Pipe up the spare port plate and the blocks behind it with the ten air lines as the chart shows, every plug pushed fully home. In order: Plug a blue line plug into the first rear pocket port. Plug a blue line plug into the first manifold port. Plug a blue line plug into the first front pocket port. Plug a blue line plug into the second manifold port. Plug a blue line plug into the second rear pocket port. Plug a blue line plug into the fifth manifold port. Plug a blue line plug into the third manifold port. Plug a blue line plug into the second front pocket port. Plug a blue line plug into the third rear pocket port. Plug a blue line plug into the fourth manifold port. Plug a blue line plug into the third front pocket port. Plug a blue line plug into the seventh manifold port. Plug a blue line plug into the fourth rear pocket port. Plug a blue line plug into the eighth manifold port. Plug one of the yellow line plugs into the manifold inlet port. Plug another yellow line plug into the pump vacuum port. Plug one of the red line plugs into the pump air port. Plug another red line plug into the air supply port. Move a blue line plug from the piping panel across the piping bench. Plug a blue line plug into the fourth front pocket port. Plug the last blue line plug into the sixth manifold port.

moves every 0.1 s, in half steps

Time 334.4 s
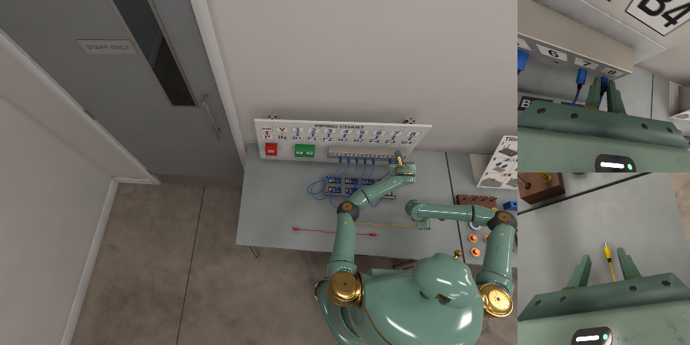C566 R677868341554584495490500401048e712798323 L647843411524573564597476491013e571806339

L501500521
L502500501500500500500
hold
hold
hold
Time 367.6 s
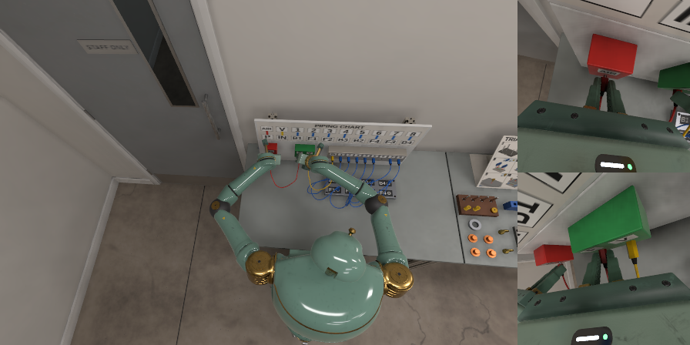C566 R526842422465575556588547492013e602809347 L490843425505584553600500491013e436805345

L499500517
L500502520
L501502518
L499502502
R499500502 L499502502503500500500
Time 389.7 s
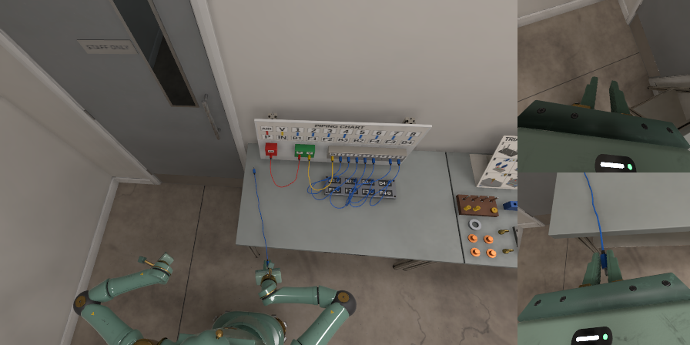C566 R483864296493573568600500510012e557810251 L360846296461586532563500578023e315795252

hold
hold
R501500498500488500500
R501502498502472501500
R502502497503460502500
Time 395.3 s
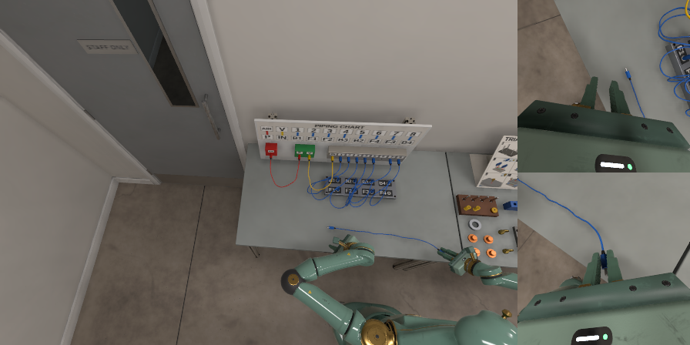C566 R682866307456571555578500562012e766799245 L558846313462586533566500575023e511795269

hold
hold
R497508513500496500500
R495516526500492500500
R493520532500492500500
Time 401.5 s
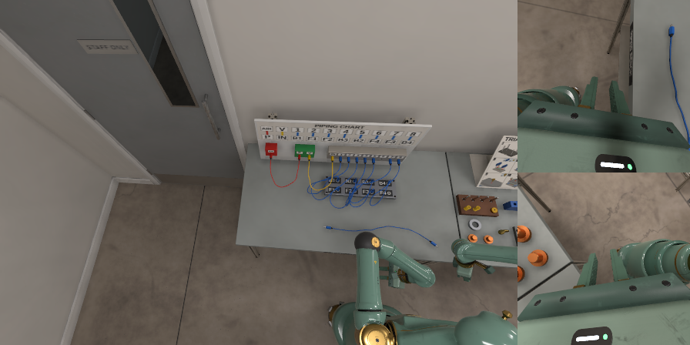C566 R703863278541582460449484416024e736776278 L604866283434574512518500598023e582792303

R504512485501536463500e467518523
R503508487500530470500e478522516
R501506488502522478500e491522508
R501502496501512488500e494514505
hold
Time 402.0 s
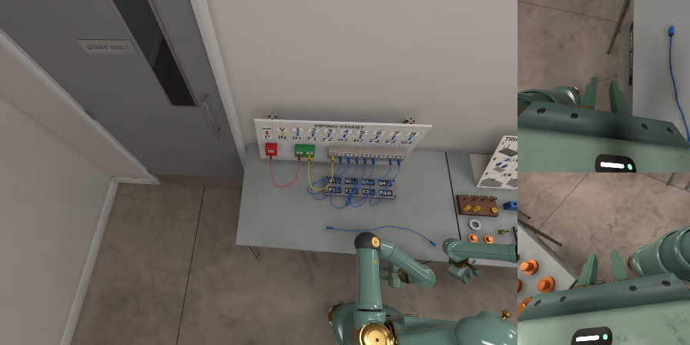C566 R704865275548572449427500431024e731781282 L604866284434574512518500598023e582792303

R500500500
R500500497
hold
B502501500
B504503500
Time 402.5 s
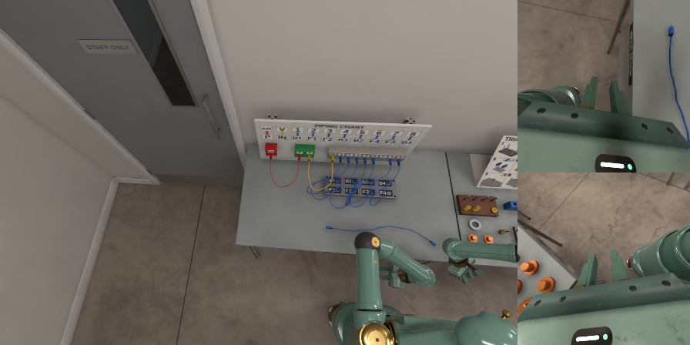C566 R704865275548572449427500431024e731781282 L604866284434574512518500598023e582792303

B507505500
B510507500
B512510501
B515512501
B518513500
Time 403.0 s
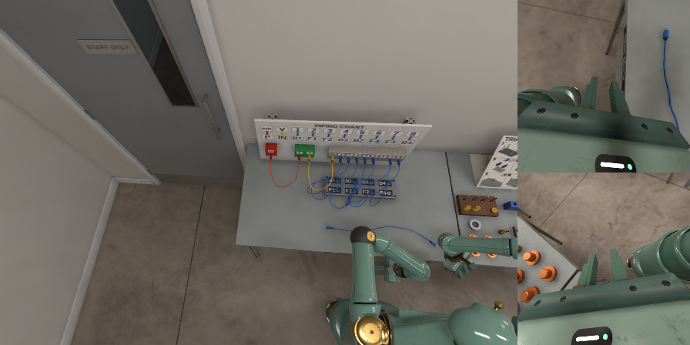C566 R700865281548572450428500431024e727781288 L600866290434574512518500598023e578792309

B519515500
B521517501
B523518501
B524518501
B525519501
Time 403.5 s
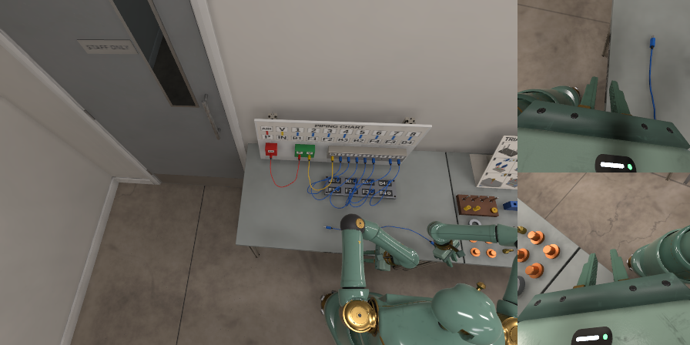C566 R692865294548572450428500431024e719781301 L592866303434574512517500598023e570792322

B526520500
B526520500
B526520501
B526520501
B525519501
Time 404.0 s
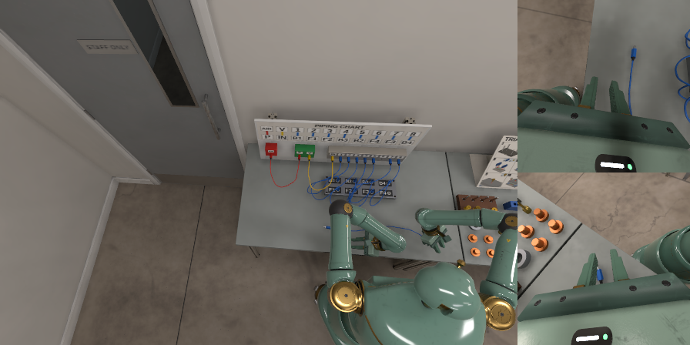C566 R682865310548572450428500431024e709781317 L583866318434574511517500599023e560792337

B524518501
B522517501
B520516500
B519514500
B517512501
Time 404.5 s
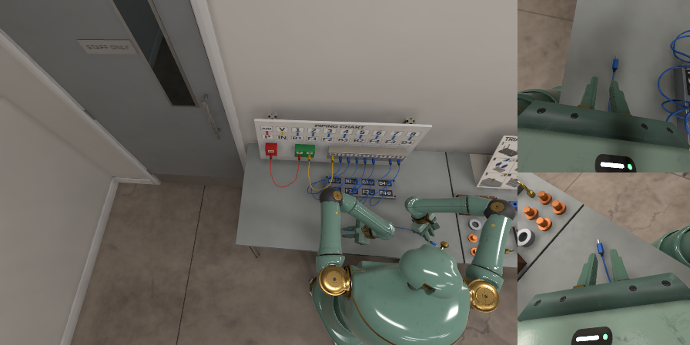C566 R674865323548572450428500431024e701781330 L574866331434574511517500599023e552792350

B514511501
B511509500
B508507500
B506504500
hold
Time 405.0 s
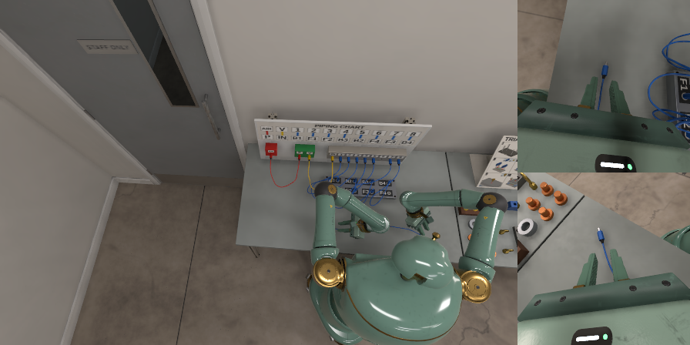C566 R670865329549572450428500430024e697781336 L571866337434574511517500599023e548792356

hold
hold
hold
hold
hold
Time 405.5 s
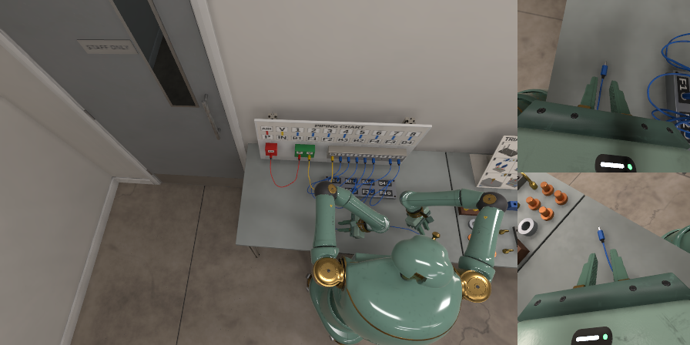C566 R670865329549572450428500430024e697781336 L571866337434574511517500599023e548792356

hold
hold
hold
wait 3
R515510484500496500500 L484510501
R536520467500492500500 L468522506
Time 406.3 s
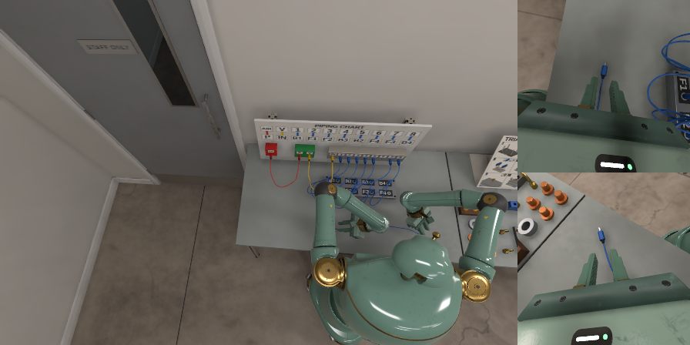C566 R672866328549572451429500430024e698782335 L570867337434574511517500599023e547792356

R550530452500490500500e556538470 L457534507500502500500
R553538448500488500500e561550464 L454540507
R541542461e546548470 L465538506
R523538480e526546480 L482534504
R509526492500498500500e510532490 L494524501
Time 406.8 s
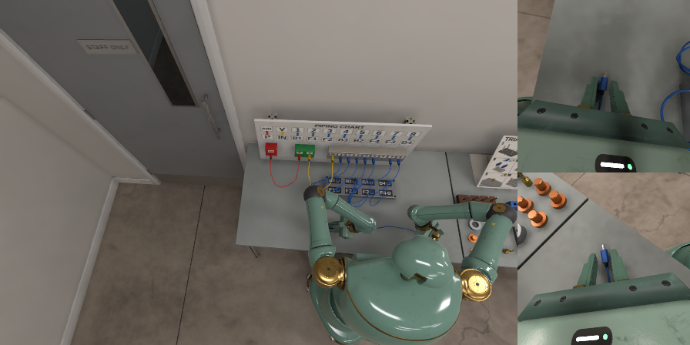C566 R683876318552572454434500425024e710794328 L560877339434574512518500598023e537801355

R502514497500498500476e504516495 L498512499500500500477
R500506497 L498504499
hold
hold
R500502497 L501496498
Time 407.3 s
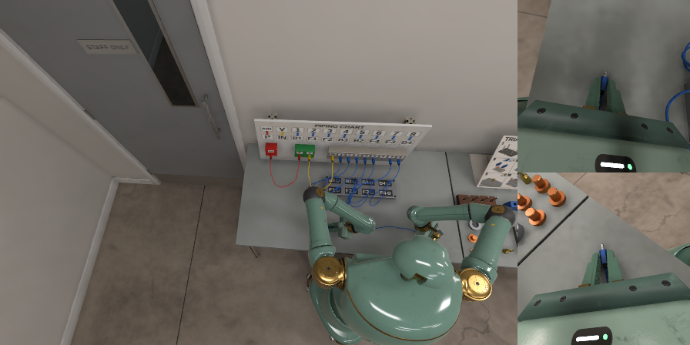C566 R683878318553571454435500424013e710795328 L560878339434574512518500598013e537802355

R496478502 L506474499
R488450509502502504500 L511444499500502500500
R476430527510500513500 L512416497500510500500e512428507
R467428546519498525500 L512400497500518500500e513416503
R460440558526498532500 L510394503500528503500e508406499
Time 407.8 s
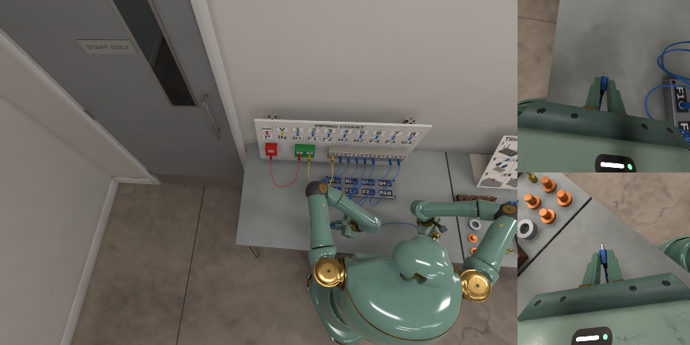C566 R679865323545580461435499424013e714785325 L562862338436575517525500597013e539788356

R459456567531498539500 L510394510500536503500
R456464570533498543500 L525410527500544503500e514412485
R456466570534498544500 L544428544500552503500e517430485
R458470571535498543500 L565452560502554501500
R457474573534498544500 L579472571500554500500e510504500
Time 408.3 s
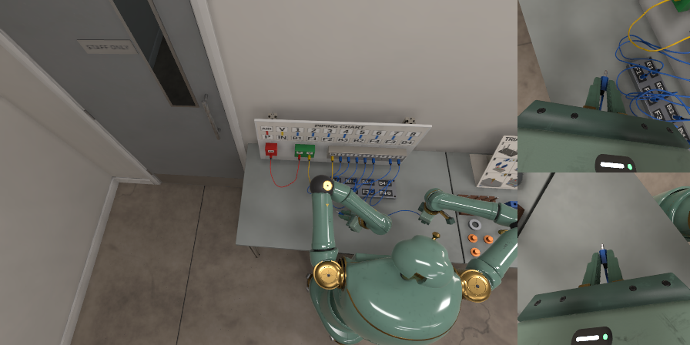C566 R667854342511599488437498422013e723785315 L572840348448574542563500578013e542769353

R454478573536498545500 L584488575500552500500e515520504
R455480571537498544500 L587496574501550498500
R458486571537498544500 L589502574502548497500e503566512
R458488571536496545500 L588504576502548497500e503576510
R456492570536496545500 L589506574501548498500e502596507
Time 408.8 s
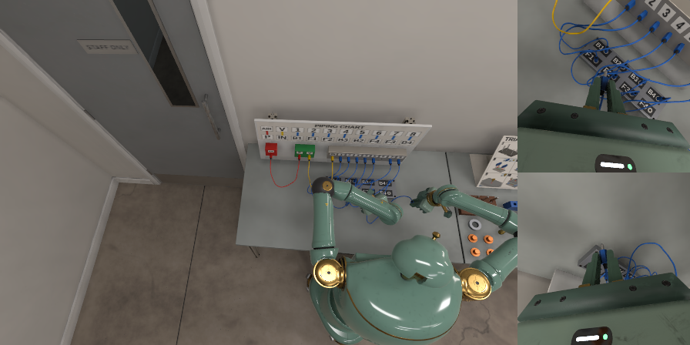C566 R655849361471594519440498420013e729793307 L596839368472575560591501542013e544781356

R456494570535498543500 L589506574502546497500
R457508568534500541500 L587508574504546498500
R458524564530500536500 L582508574504546498500
R465542546520500523500 L575506573504542498500
R471556528510500513500 L563506572504534498500e517542491
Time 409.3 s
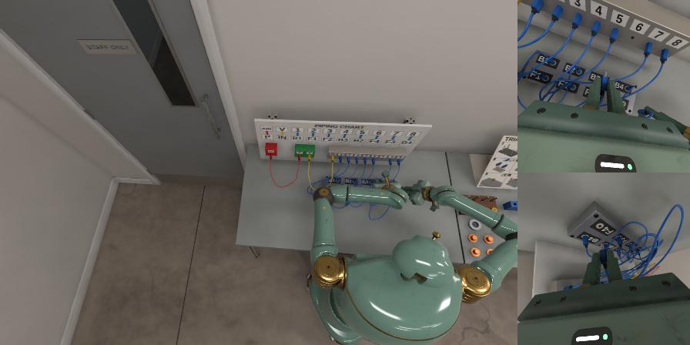C566 R644854378443572540442500418013e727805306 L619841388498575566600501502013e548805354

R478556516 L543506571502522497500
R485546509 L526506568501512498500
R492528504 L512504557
R494512501 L504504544501502498500
L502502527
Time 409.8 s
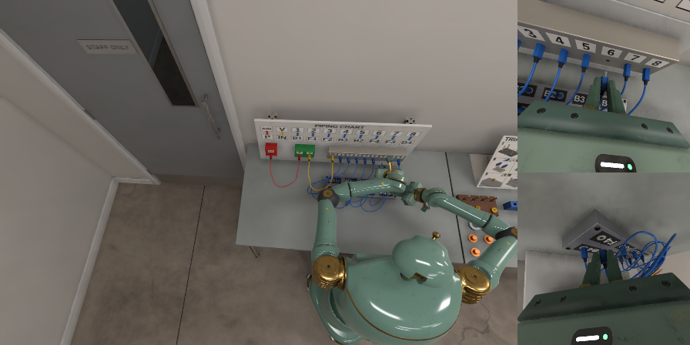C566 R640864381441569542442500419013e724811309 L626842405506575566600501491013e552807353

L500500513
R501500498 L499500504
hold
hold
R498500499
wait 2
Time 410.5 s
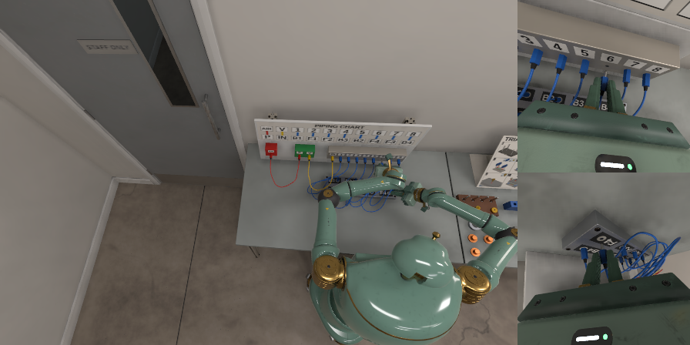C566 R640864381441569542442500419013e724811309 L626843407506574567600500491013e553807353

hold
R498498499
R494500498
R494504498
R497508498
R498510499
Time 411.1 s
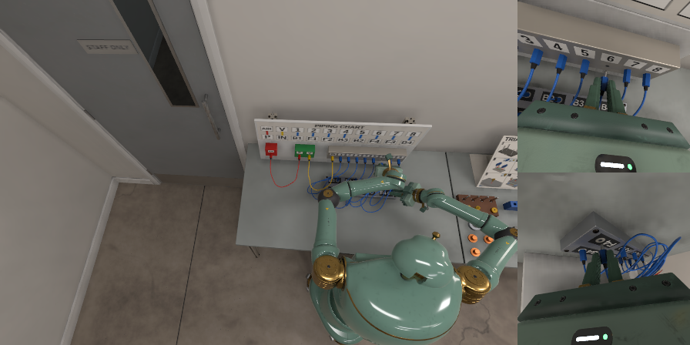C566 R640865381441569542442500419013e724812309 L626843407506574567600500491013e553807353

R500512500
R500512500
R500510497
R500508497
R498512499
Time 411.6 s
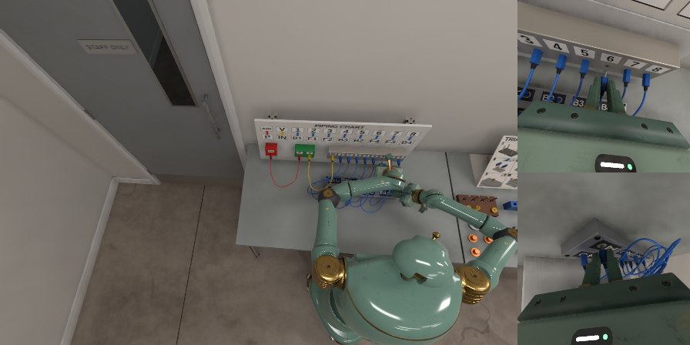C566 R640868381441569542442500419013e723813309 L626843407506574567600500491013e553807353

R498514499
R498514499
R498516499
R498520499
R498522499
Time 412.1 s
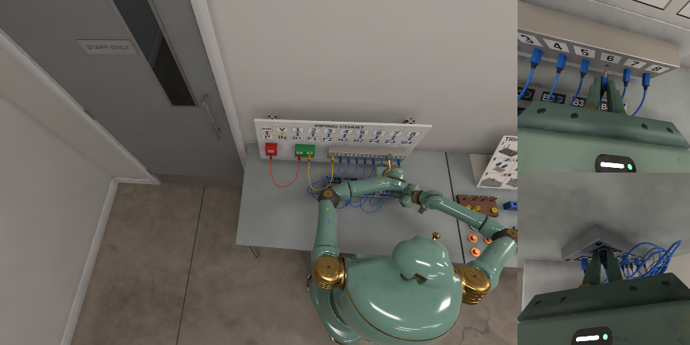C566 R640870381441569542442500419013e723815309 L626843407506574567600500491013e553807353

R498520499
R498522499
R499500502500500500500
R499500502498500499500
hold
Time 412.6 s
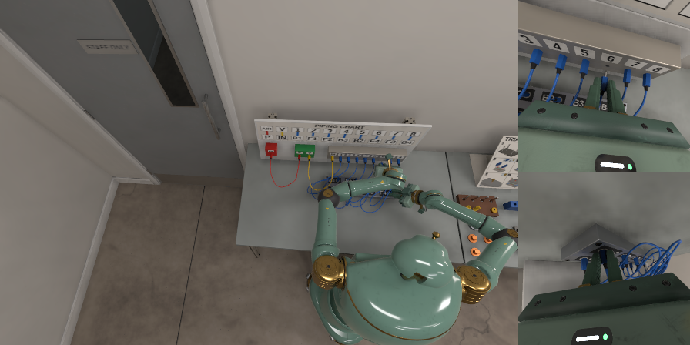C566 R640870381440568542442500419013e723815309 L626843407506574567600500491013e553807353

hold
hold
hold
hold
L500500503
L502500504
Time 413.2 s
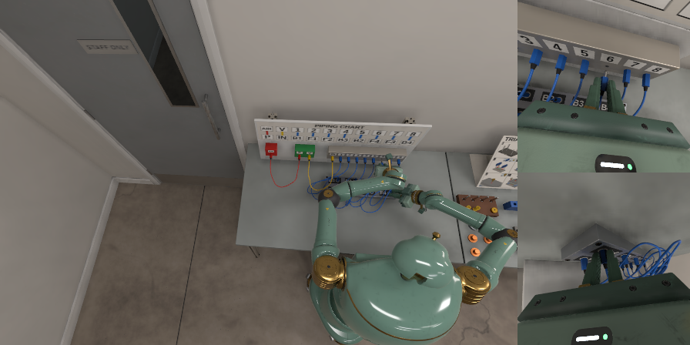C566 R640870381441568542442500419013e723815309 L626843407506574567600500491013e553807353

L502500507
L500500510
L500498510
L500498510
L500498510
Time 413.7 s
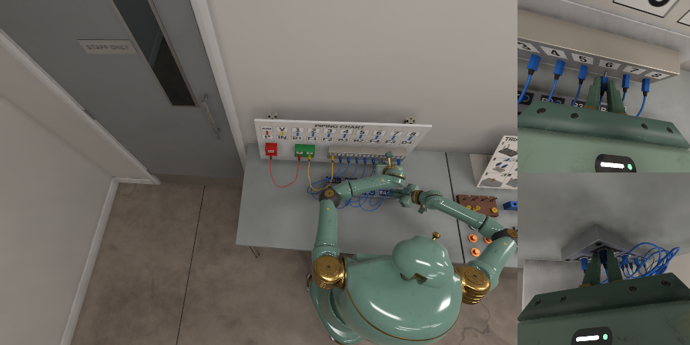C566 R640870381441568542442500419013e723815309 L626843410506574567600500491013e554807353

L501500511
L501498511
L501498511
L500498513
L499498514
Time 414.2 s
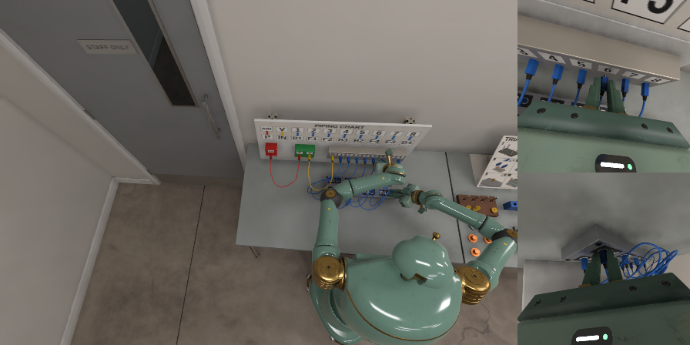C566 R640870381441568543442500419013e723815309 L627843412506575566600500491013e555806353

L499498517
L501498518
L501498518
L500498520
R500500503 L500502503500500500500
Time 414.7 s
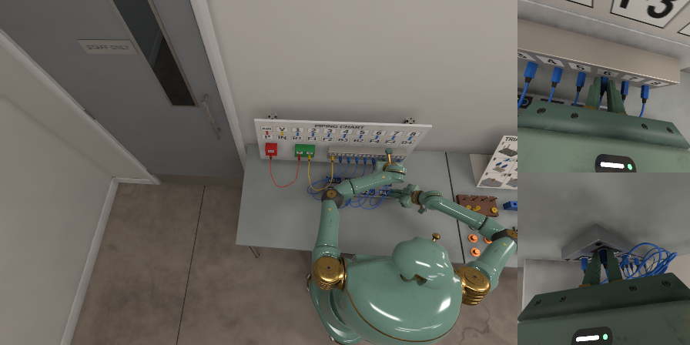C566 R640870381441568543442501419013e723815309 L627843413506576565600500491013e556806353

hold
hold
L500502503
hold
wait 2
R500500503501500498514 L500502503500500500514
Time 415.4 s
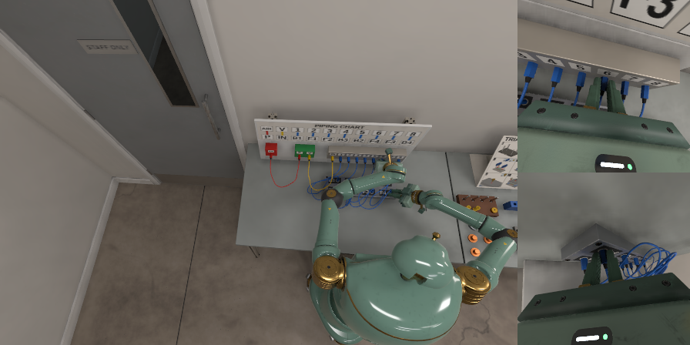C566 R640870381441568542442500419013e723815309 L627843413506576565600500491013e556806353

R500500503501500498509 L500502503500500500509
hold
L500498497
R504496495 L499494494
R515482487 L498480483
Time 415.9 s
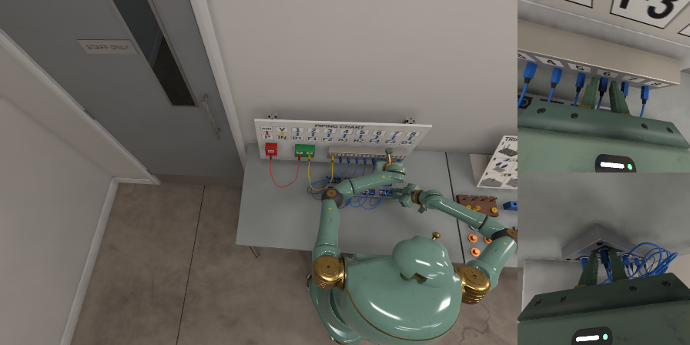C566 R640870381441569543442501419022e723815309 L627843413506576565600500491022e556806353

R531462476 L496464466
R548442464 L492448445
R555436452499500502500 L484442429
R540450432 L477450419
R522470416 L471466417
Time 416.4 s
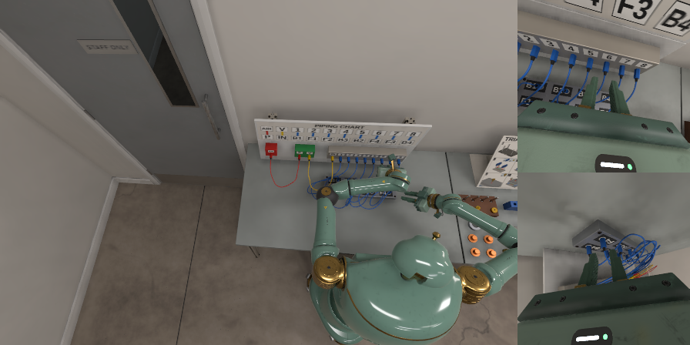C566 R651857370441568543442500419022e733805295 L624830398506575565600500490022e550802355

R506486424 L473478431
R496494439 L478486450
R496498466 L490494474
L496498492
R498502499
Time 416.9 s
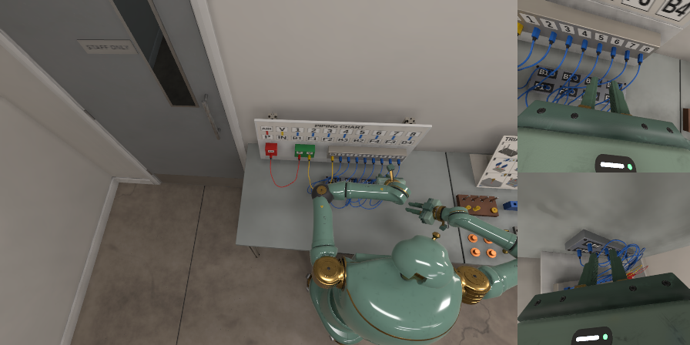C566 R652855357441568543442500419022e737802286 L619827386506576565600500491022e545798355

L498500499500500500500
hold
hold
L500498500
hold
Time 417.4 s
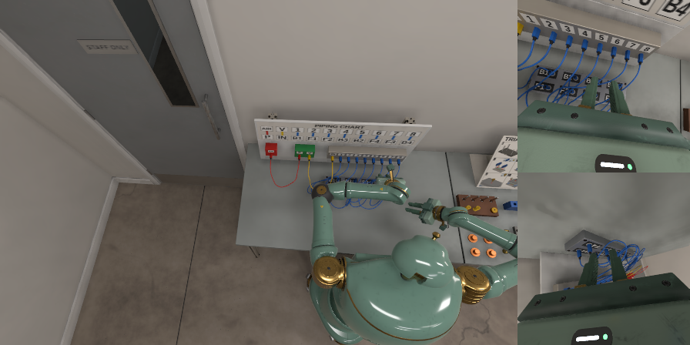C566 R652855357441568542442500419022e737802286 L619827386506576565600500491022e545798355

hold
hold
hold
hold
hold
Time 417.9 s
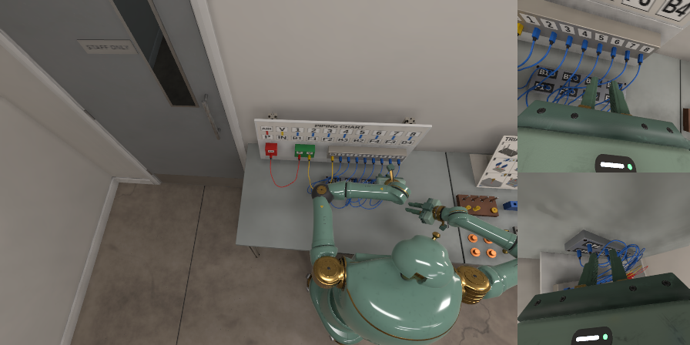C566 R652855357441568542442500419022e737802286 L619827387506576565600500491022e545798355

hold
hold
hold
hold
hold
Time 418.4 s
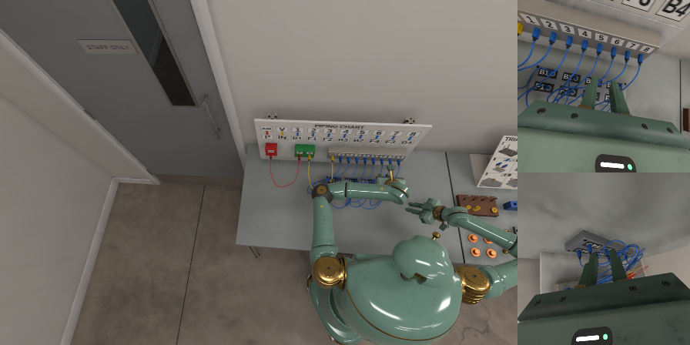C566 R652855357441568542442500419022e737802286 L619827387506576565600500491022e545798355

done
